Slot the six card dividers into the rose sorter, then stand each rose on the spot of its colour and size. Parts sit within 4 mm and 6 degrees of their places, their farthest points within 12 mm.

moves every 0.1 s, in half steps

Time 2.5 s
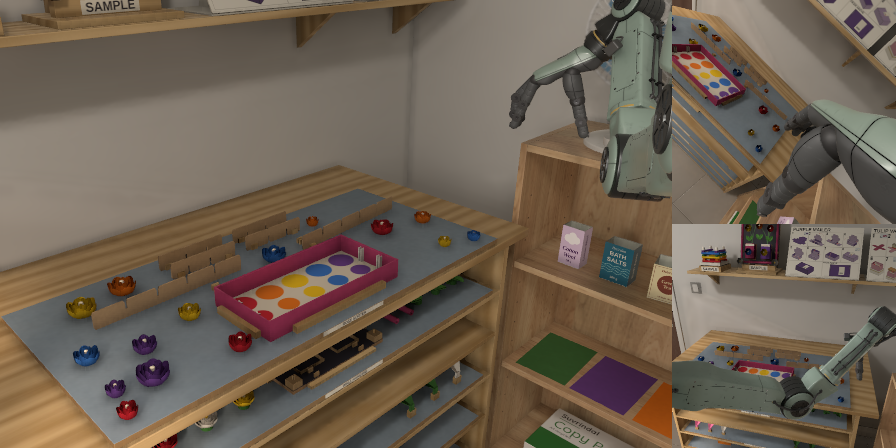C524 R609588562500600500417500556115t519487648i527625649m505626650r484626645e619584484

hold
hold
Ri501500500m501500500r500488501
Ri502500500m502500500r500451492
Ri503500500m502500500r502430465
Rm502500500r503441438
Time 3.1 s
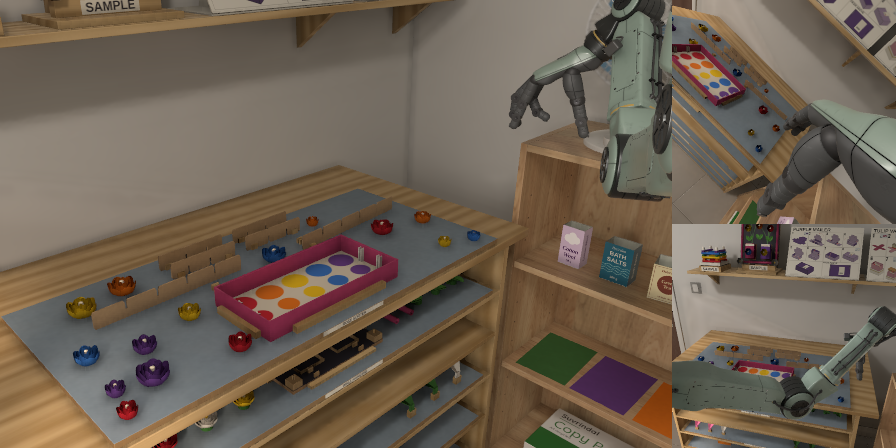C524 R609588562500600500417500556115t519487648i530625649m507626650r484562623e619584484

Rr503473445
hold
Rr500500491
hold
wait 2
Re500498497
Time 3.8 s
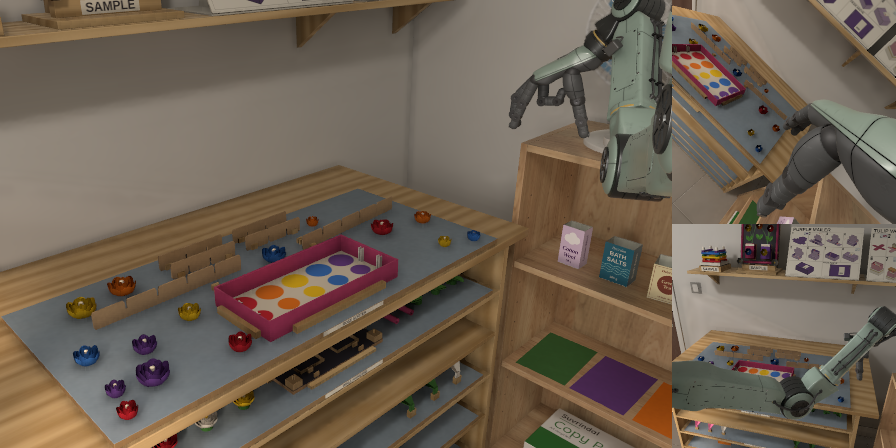C524 R609588562500600500417500556115t519487647i530625649m508626650r487548580e619584484

Re498494496
Re498494493
Re498494493
Re497492492
R500502500e497490489
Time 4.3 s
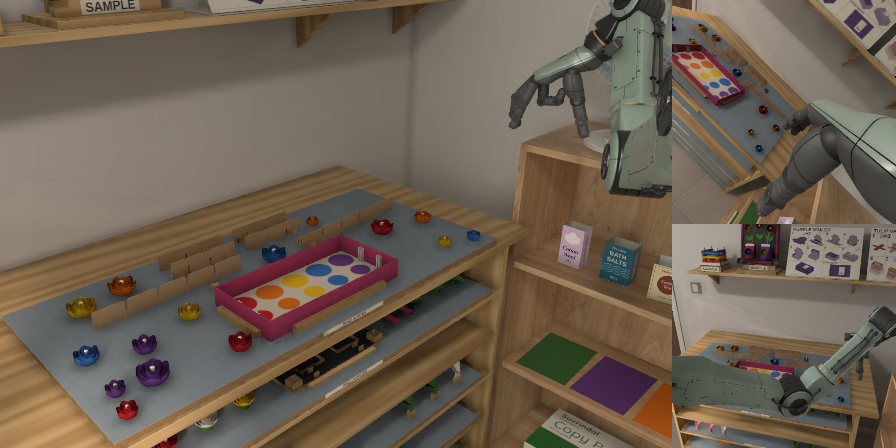C524 R609588562500600500417500556115t519487647i530625649m508626650r487548580e619582482

Re497488489
Re497486489
Re497484489
Re495484487
R499502499e495484487
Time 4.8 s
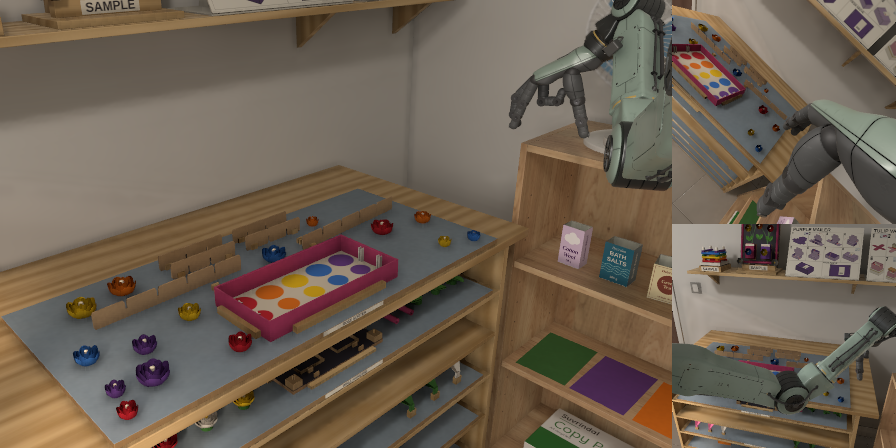C524 R609588562500600500417500556115t519487647i530625649m508626650r487548580e618578479

Re495482487
Re495480487
Re497480486
Re498478487
Re498478487
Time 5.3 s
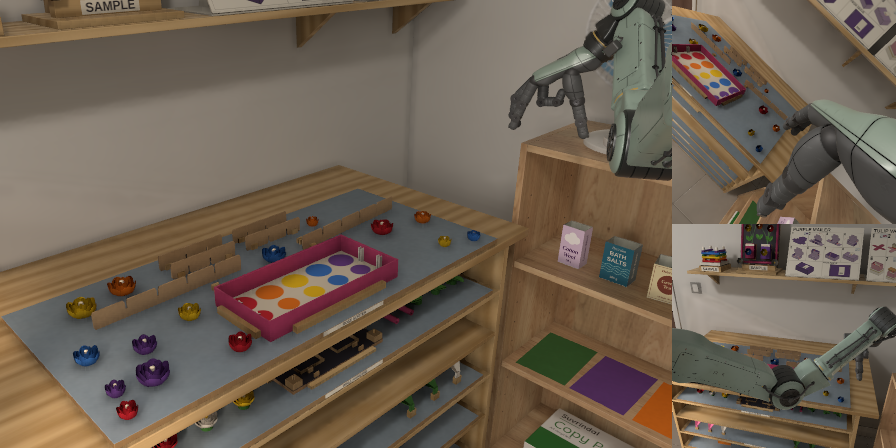C524 R609589562500600500417500556115t519487647i530625649m508626650r487548580e617572476

Re497478489
Re497478489
Re497476489
Re497476489
Re497476489
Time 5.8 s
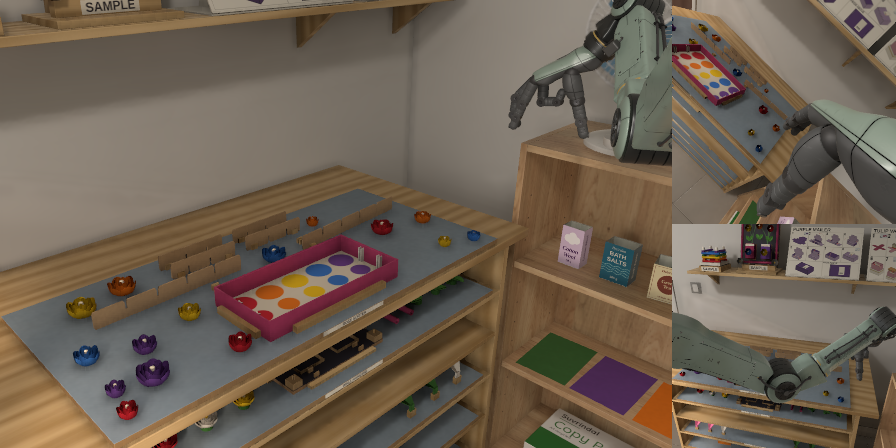C524 R609589562500600500417500556115t519487647i530625649m508626650r487548580e616565473

R500498500e497474489
Re498474490
Re497480492
Re498486493
Re498490496
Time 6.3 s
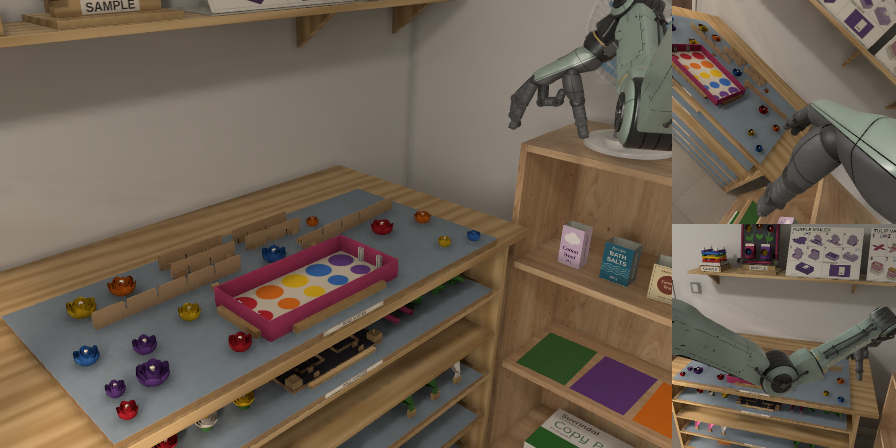C524 R609589562500600500417500556115t519487647i530625649m508626650r487548580e616559471

Re500492497
hold
hold
hold
R498498496i500499500
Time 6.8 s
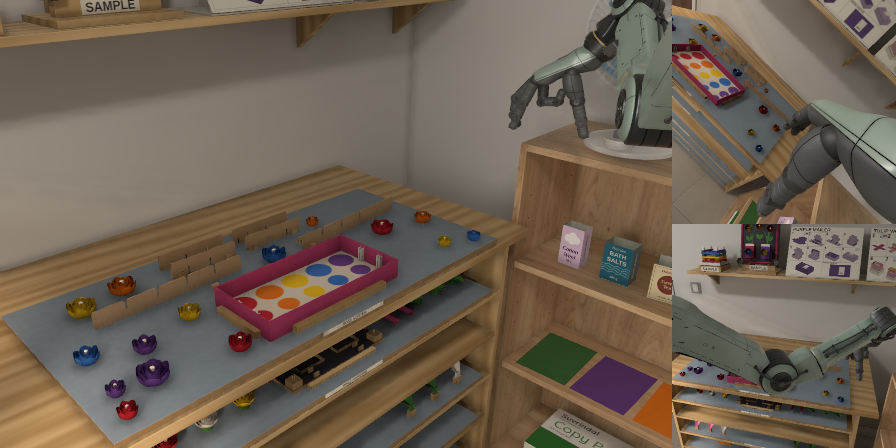C524 R609589562500600500417500556115t519487647i530625649m508626650r487548580e616558470

R484498482t500504501i500494501m500496500
R468502467500502500500t500507501i500491501m500493500
R452506449t500510501i500489500m500490500
R442506437500502500500t500510500i500490500m500490500
R433508428t500510500i500490500m500489500
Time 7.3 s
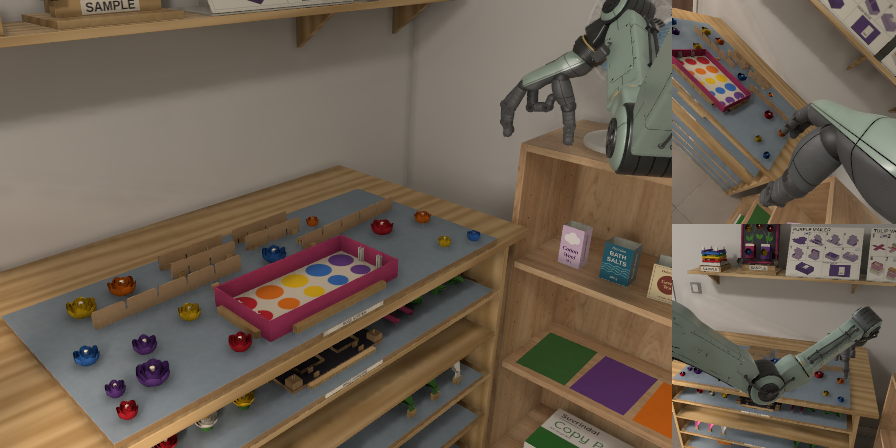C524 R599589551500600501418500557096t520498649i530611650m508615650r487548580e610568462

R429508424499504501500t500510500i500490500m500489500
R429510424t500511500i500489500m500489500
R429510424497502500500t500511500i500489500m500489500
R429508424497502500500t500511500i500489500m500489500
R429508424499502501500t500510500i500489500m500489500
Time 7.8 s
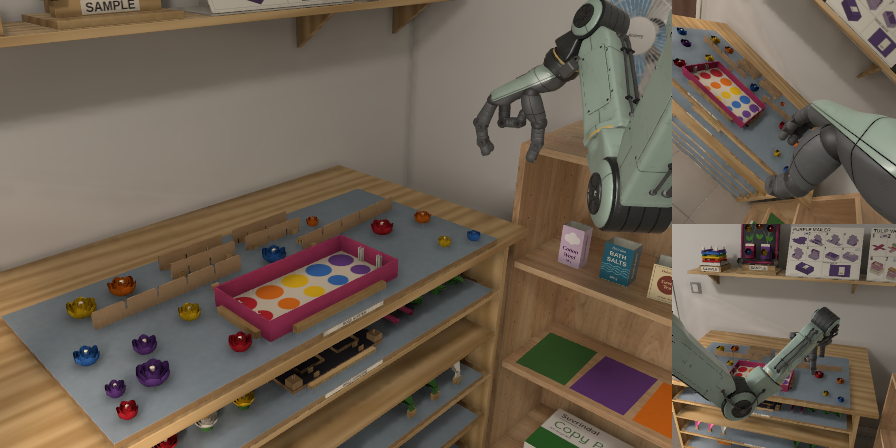C524 R580592530500600501419500559063t520514649i530594650m508598650r487548580e600582445

R427510423499502501500t500510500i500489500m500489500
R429510424497504500500t500509500i500489500m500489500
R429508424t500509500i500489500m500490500
R429508424499502501500t500510500i500494500m500490500
R429510424500502500500t500510500i500495500m500495500
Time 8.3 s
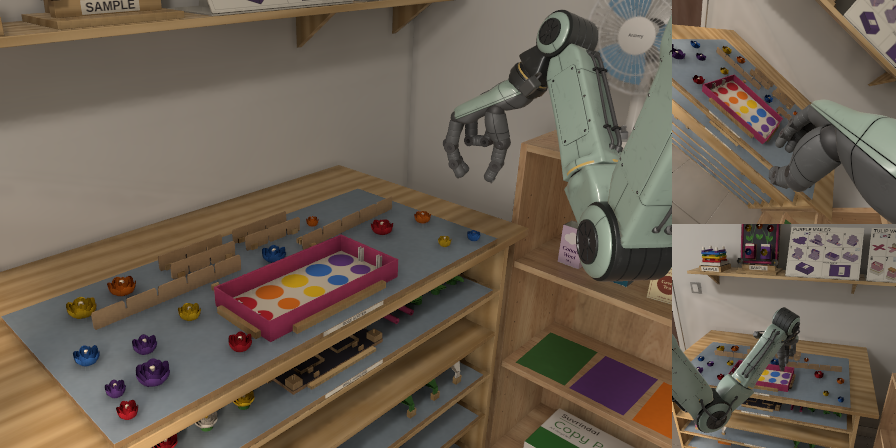C524 R560594509500600500421500562031t520529649i530578650m508581650r487548580e592590427

R429510424500502500500t500504500m500495500
R429508424499504501500t500504500
R429508424t500503499i500498499m500498499
R430510426499502501500t500509498i500496499m500496499r500501497
R430510426499502501500t500501500i500501500m501500500r500501500
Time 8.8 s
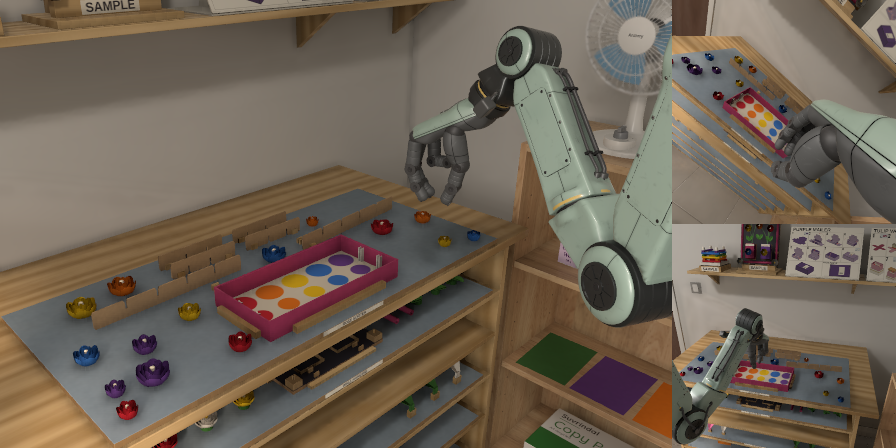C524 R540597488501600500423500564018t520537648i530574650m508575649r487548579e589594410

R430508426499502501500m500501501r500500501
R433508428499502501500
R442508437500502500500
R450506445499502501500
R461504457499502501500
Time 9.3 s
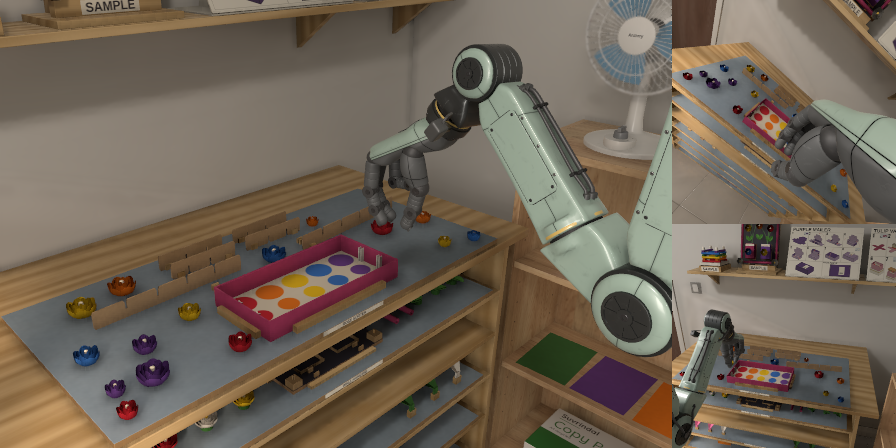C524 R523599470501600500425501566020t520537649i530576650m508576650r487548580e589595401

R471504470
R484502485
hold
R500500500
hold
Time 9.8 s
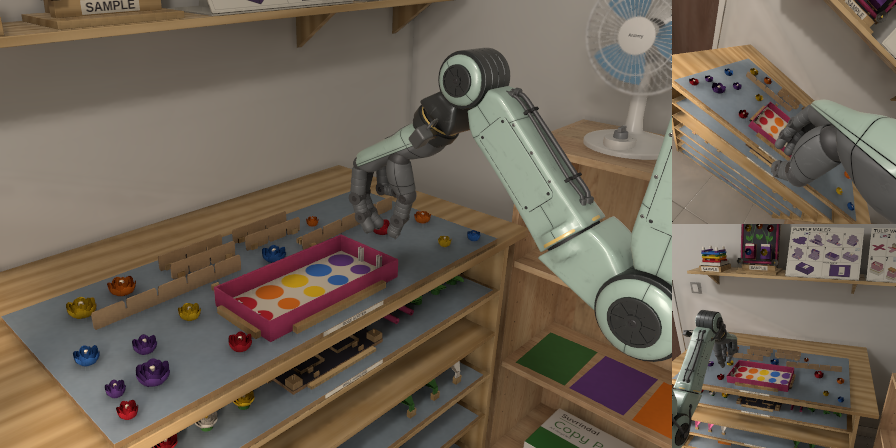C524 R519600466501600500425501566020t520537649i530576650m508576650r487548580e590595399

B500500499
B500500491
B500500477
R501500501 B500500465
B500500464
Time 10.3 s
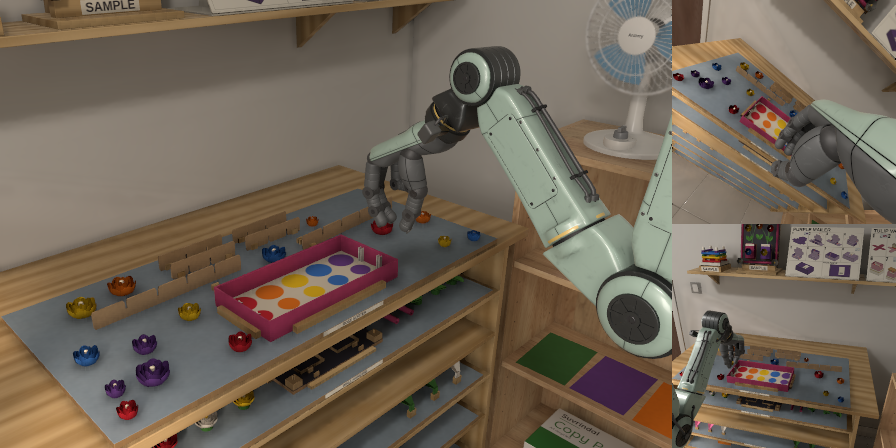C524 R525600472500600500430500572020t520537649i530576650m508576650r487548580e591595401

B500500472
hold
R497500498 B506500498
B516500502
B527500501
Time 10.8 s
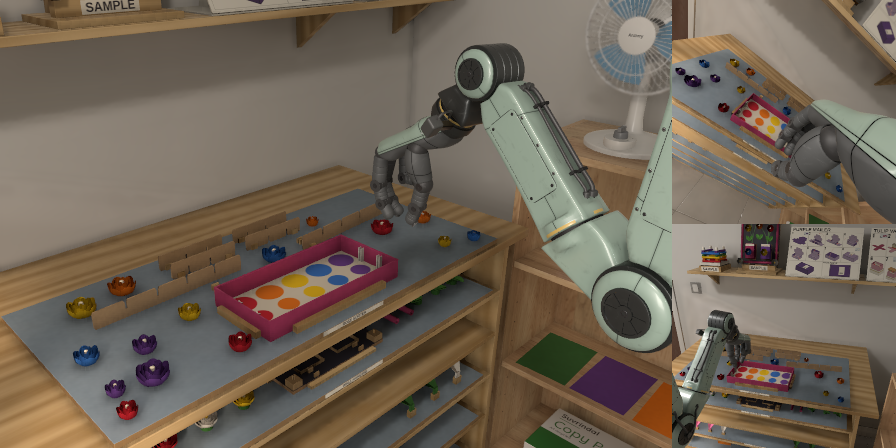C524 R526599477500600500433500574020t520536649i530576650m508576650r487548580e589595404

B536500501
B545500501
R498502503500500500500 B551500500
B555500500
B557500500
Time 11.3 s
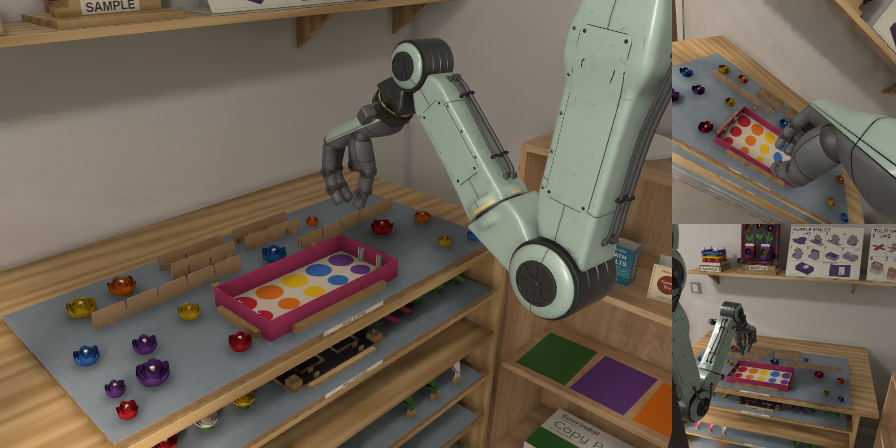C524 R504600495500600500433500574020t520536649i530576650m508576650r487548580e570596420

B556500501
B553500501
B548500500
B541500500
B531500500
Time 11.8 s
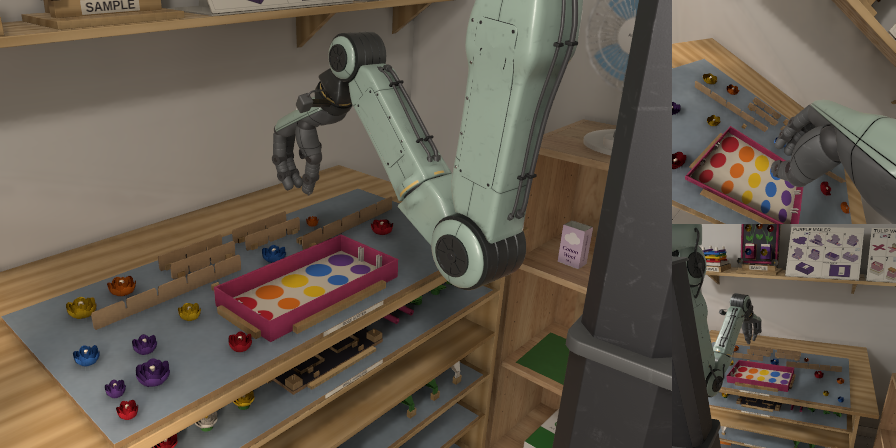C524 R484600513500600500433500574020t520536649i530576650m508576650r487548580e549596437

B521500500
B510500500
R505496496
hold
hold
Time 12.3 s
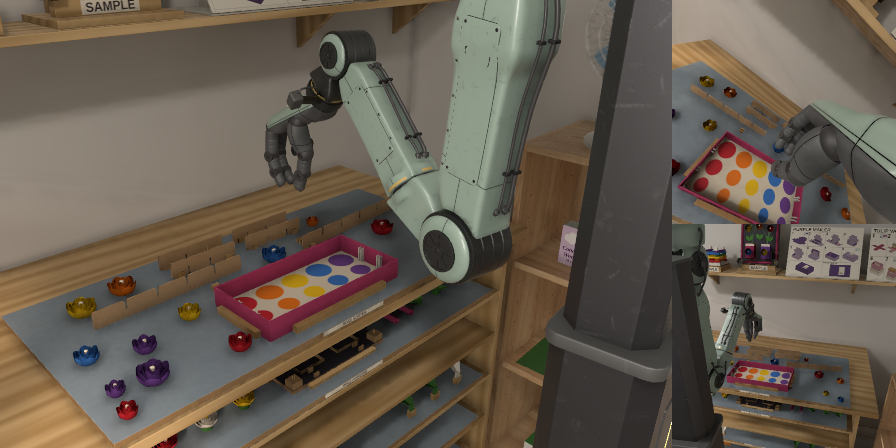C524 R481599514500600500433500574020t520536649i530576650m508576650r487548580e544595441

hold
hold
R506510522
R516520542
R522530560502498501500
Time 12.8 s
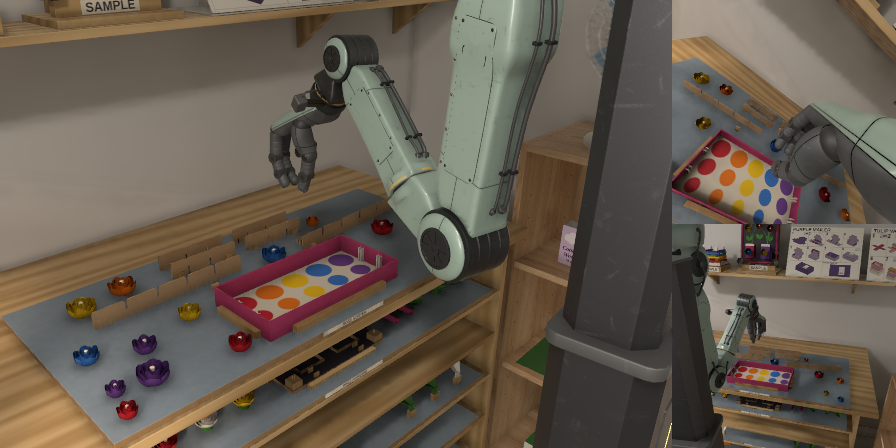C524 R483603521500600500432500574020t520536649i530576650m508576650r487548580e544595442

R526538575
R529544585503500502500
R529546590503500502500
R531546591503498502500
R531544591
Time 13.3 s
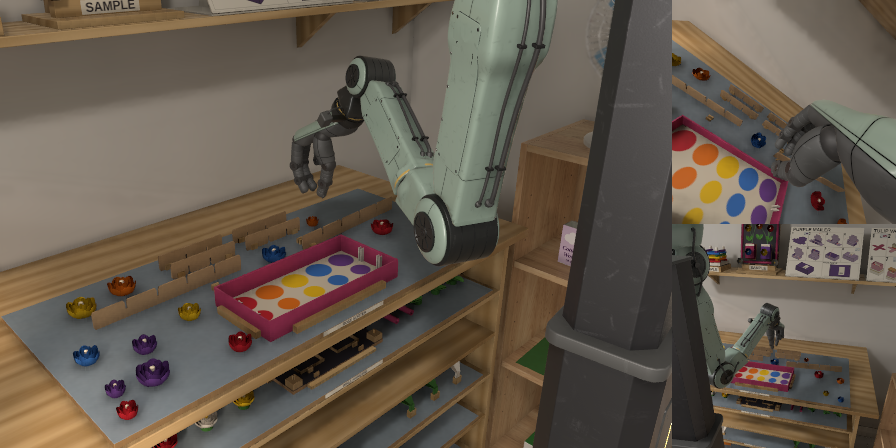C524 R491615545498600501431498572020t520536649i530576650m508576650r487548580e543594451

R531546591
R531546591504498501500
R531546591
R531546591504500501500
R531546591504500501500
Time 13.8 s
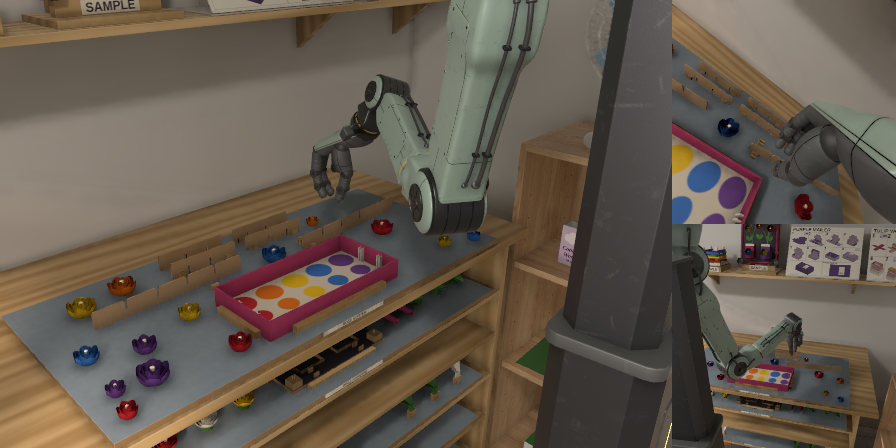C524 R500628570497600502430496572020t520536649i530576650m508576650r487548580e542591466

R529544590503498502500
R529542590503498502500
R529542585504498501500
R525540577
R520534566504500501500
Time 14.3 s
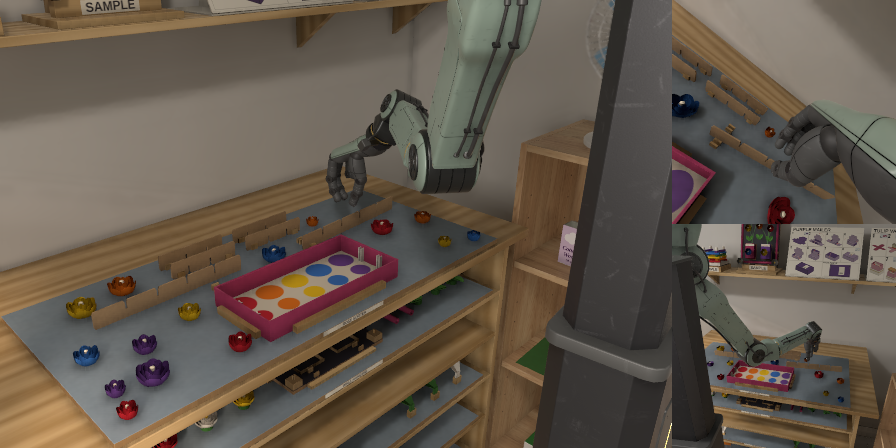C524 R507639593496600503429495570020t520536649i530576650m508576650r487548580e544582486

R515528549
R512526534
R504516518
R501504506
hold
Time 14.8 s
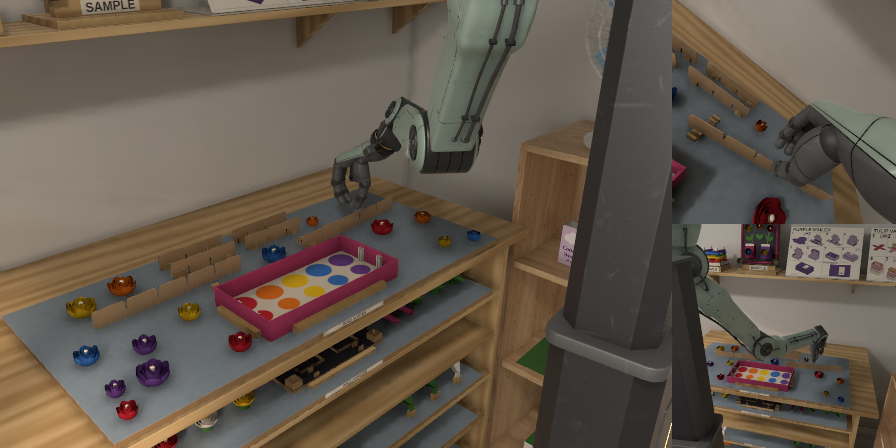C524 R510644600495600504429493570020t520536649i530576650m508576650r487548580e544577494

hold
hold
hold
R508494509505498496500
R517490518510498490500
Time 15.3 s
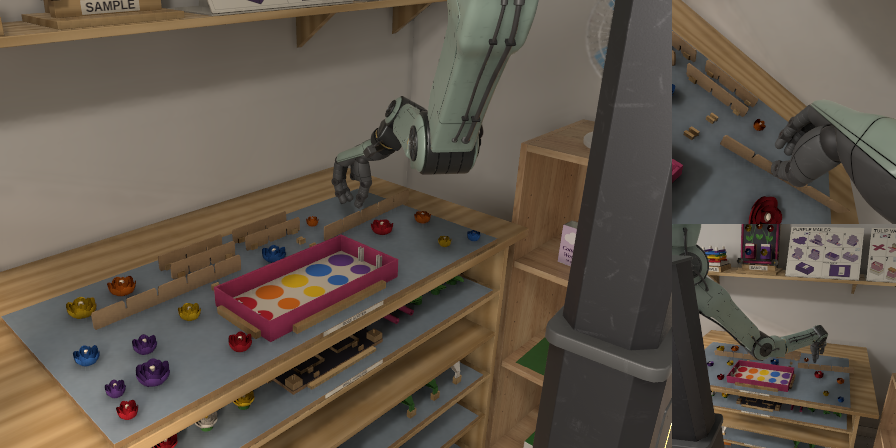C524 R511643601497600507428493570020t520536649i530576650m508576650r487548580e544577494

R523492525514498488500
R525498529514498488500
R523504525511500488500
R517508518509500492500
R508508509
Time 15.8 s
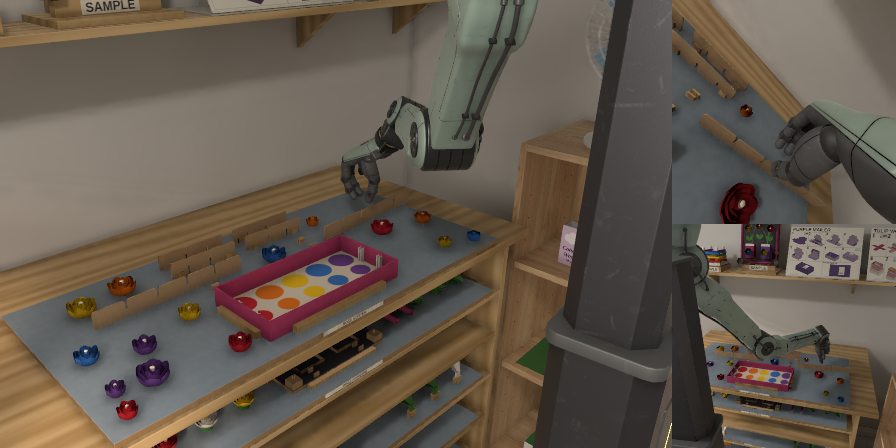C524 R517644608507598517427493568020t520536649i530576650m508576650r487548580e545576495

hold
hold
hold
R510510510506500495500
R519522522512500491500
R517536521510500490500
